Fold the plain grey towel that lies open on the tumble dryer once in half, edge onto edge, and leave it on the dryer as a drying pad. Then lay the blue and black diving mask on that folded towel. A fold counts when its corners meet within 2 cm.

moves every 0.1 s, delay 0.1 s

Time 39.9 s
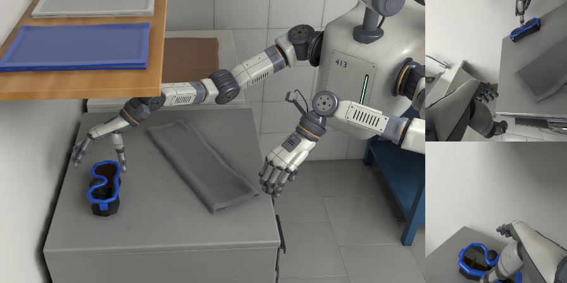C537 R426697488485589458403479491096t515488623i521606624m504606625r487607622l473602603e505677556 L538693470500600500586500552056t515488624i521418625m504418625r488417622l472415609e619649450

hold
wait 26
R501512498500499500500
R502524495500498500500
R501529496
R500527498
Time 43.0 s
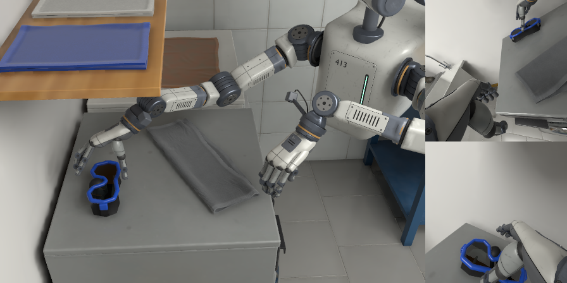C537 R426705487486589458403479489096t515488623i521606624m504606625r487607622l472603603e506680556 L538693470500600500586500552056t515488624i521418625m504418625r488417622l472415609e619649450

R500523499
R500519500
R500511500
hold
hold
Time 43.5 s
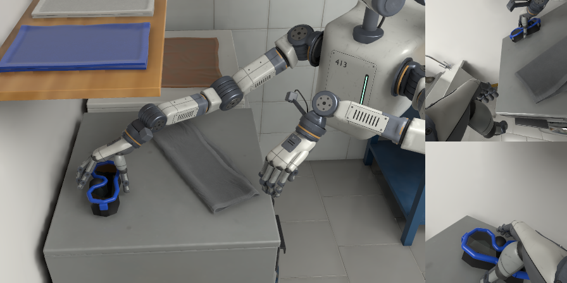C537 R426713487485589458403479490096t515488623i521606624m504606625r487607622l472603603e507682555 L538693470500600500586500552056t515488624i521418625m504418625r488417622l472415609e619649450

Rt500510501i500495501m500493500r500494500l500499500
R500501500t500517501i500489501m500487500r500488500
Rt500516501i500486501m500487500
Rt500514500i500488500m500487500r500489500
R500500500t499499500i500489500m500488500r500489500
Rt499508500i500499500m500500501r500494500l499498501
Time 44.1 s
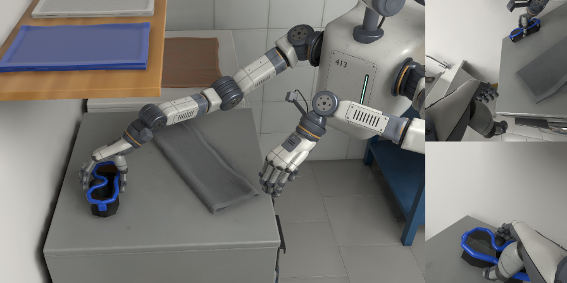C537 R426713487485589458403479489074t516501624i521591625m504589625r487591622l473600604e507682555 L538693470500600500586500552056t515488624i521418625m504418625r488417622l472415609e619649450

Rt499519500i500495501m500501500
Rt500532498i500493501m501500500l499498501
Rt500532498i500489501m500496500l500498501
Ri500485500m500494499r500499500
R500500500t498529497m500493499r500498500
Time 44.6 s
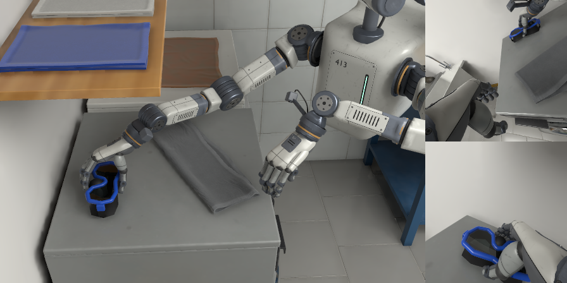C537 R426713487486589458403479489073t517504625i520593625m504590625r487589622l472598606e507682555 L538693470500600500586500552056t515488624i521418625m504418625r488417622l472415609e619649450

Rr500496500
Rm500494500
R500499500t497529497l501499500
R500492500
R500483500
R500475500l501498501
R500475501
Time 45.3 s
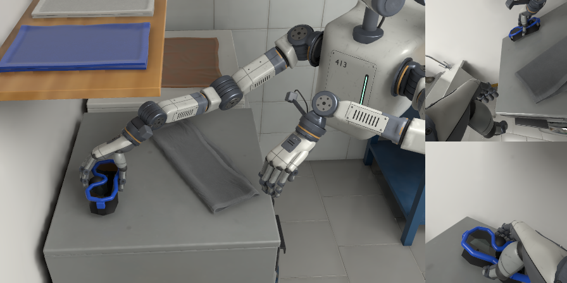C537 R426709487486589458403479490072t517503625i520591625m504589625r487587622l473598606e506681555 L538693470501600500586500552056t515488624i521418625m504418625r488417622l472415609e619649450

R500483500
Rt497530497l501500500
hold
hold
R513499507500497500500
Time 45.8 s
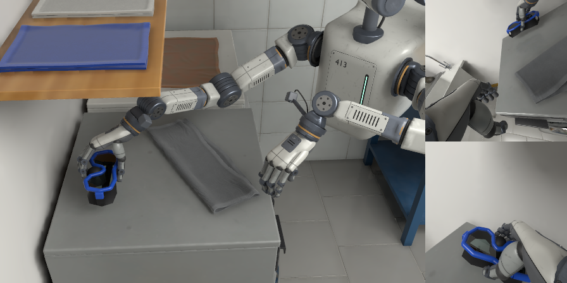C537 R426703487485589458403479490072t515504625i520592625m504590625r487588622l473599605e506680555 L538693470501600500586500552056t515488624i521418625m504418625r488417622l472415609e619649450

R528499514500495500500l501500500
R538499521500493500500e504527541
R543498522500492500500
R546499523500491500500
R545499523500491499500
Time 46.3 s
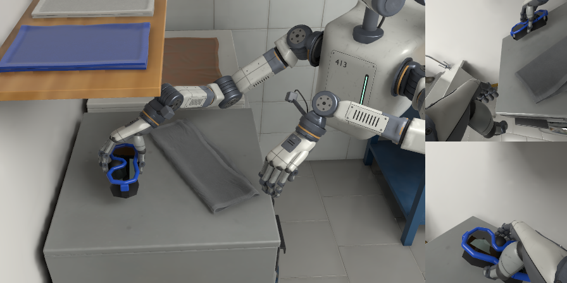C537 R444703495490589456405478479072t514504625i520592625m504590625r487588622l473600605e509693575 L538693470501600500586500552056t515488624i521418625m504418625r488417622l472415609e619649450

R546499524501491499500
R545499523501491500500
R546499524500491500500t500529497
R546498524500491499500
R545498523500492499500
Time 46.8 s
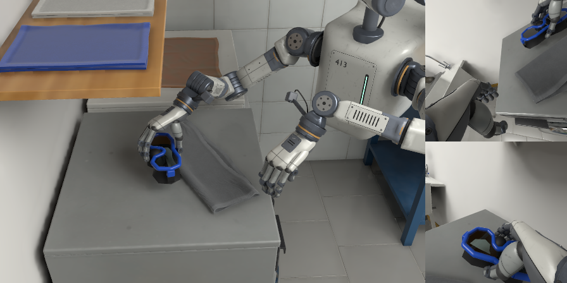C537 R469702508496589455409478464072t514504625i520592625m504590625r487588622l473600605e516697597 L538693470501600500586500552056t515488624i521418625m504418625r488417622l472415609e619649450

R541499520501492499500
R533501517501492499500
R524503513500493500500e511496522
R516506509500496500500t501529497l500500501
R512509506
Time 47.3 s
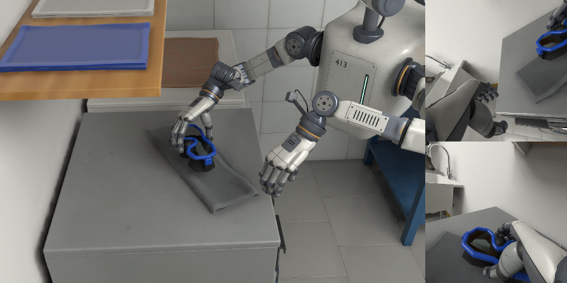C537 R487703517503589455415479452072t515504625i520591625m504590625r487588622l473600605e523697610 L538693470501600500586500552056t515488624i521418625m504418625r488417622l472415609e619649450

R508513503
R504515502
R502515501
R501513501
R500508500
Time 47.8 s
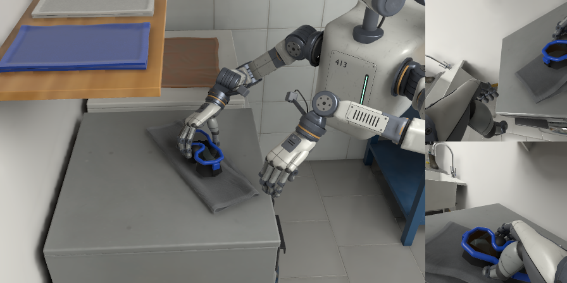C537 R490710519503589455415479452072t515504625i520592625m504590625r487588622l473600605e529700612 L538693470501600500586500552056t515488624i521418625m504418625r488417622l472415609e619649450

hold
hold
Rt500522499i500489501m500496500r500498500
R500503500t500508500i500496500m500499500r500499500
Rt500499500i500501500m500501500r500501500l500501500
Rt499497500i500503500m500503500r500503500l500503499
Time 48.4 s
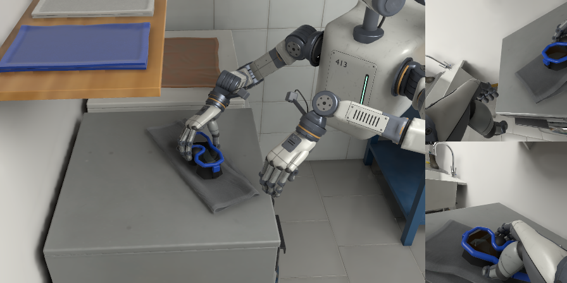C537 R490711519503589455415479452074t517502624i521593625m504590625r487588622l473600605e529700612 L538693470500600500586500552056t515488624i521418625m504418625r488417622l472415609e619649450

Rt499495500i500505500m500505500r500506500l500504498
Rt499492500i500507500m500508500r500510500l499505497
Rt499494500i500507500
Rl499503498
R500499500t500498500i500500501m500503500r500503500
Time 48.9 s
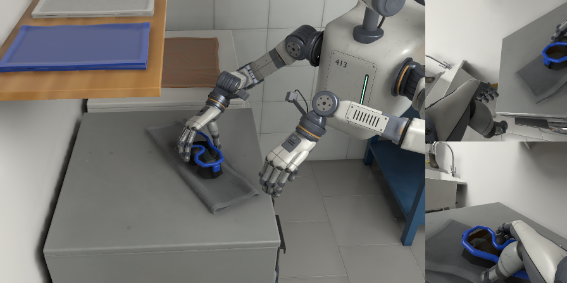C537 R490711519503589455415479452092t515494624i521603625m504599626r487599622l472604602e529700612 L538693470500600500586500552056t515488624i521418625m504418625r488417622l472415609e619649450

R500490500t500499500
R500479500
R500471501l499501499
R501467501l499500500
R502465505l500498501
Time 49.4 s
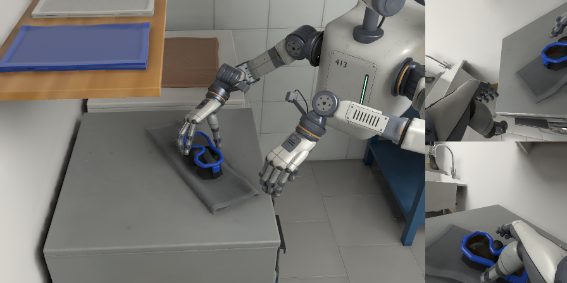C537 R490702519503589455415479452093t515493624i521601626m504601626r487601622l472603603e523696610 L538693470500600500586500552056t515488624i521418625m504418625r488417622l472415609e619649450

R504467509l500498501
R507470516
R510474521
R510478522l499502499
R508483518
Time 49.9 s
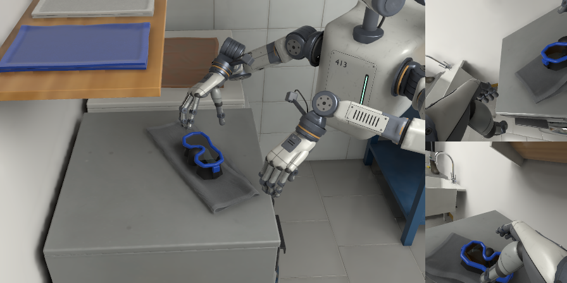C537 R494685527503589455415479452093t515493624i521601626m504601626r487601622l473598605e520690613 L538693470500600500586500552056t515488624i521418625m504418625r488417622l472415609e619649450

R504491510
hold
hold
hold
hold
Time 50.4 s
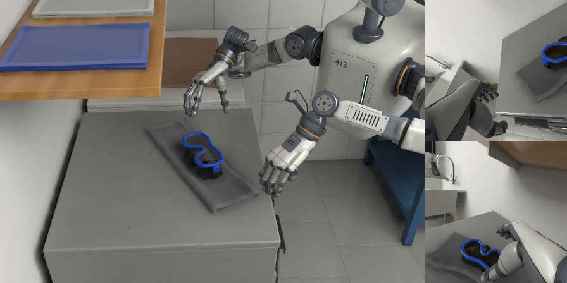C537 R495681530503589455415479452093t515493624i521601626m504601626r487601622l473598605e520690614 L538693470500600500586500552056t515488624i521418625m504418625r488417622l472415609e619649450

hold
hold
hold
hold
hold
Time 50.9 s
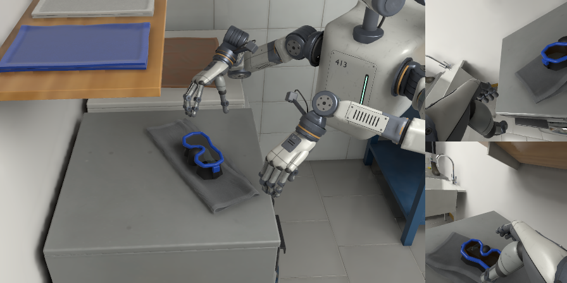C537 R495681530503589455415479452093t515493624i521601626m504601626r487601622l473598605e520690614 L538693470500600500586500552056t515488624i521418625m504418625r488417622l472415609e619649450

done
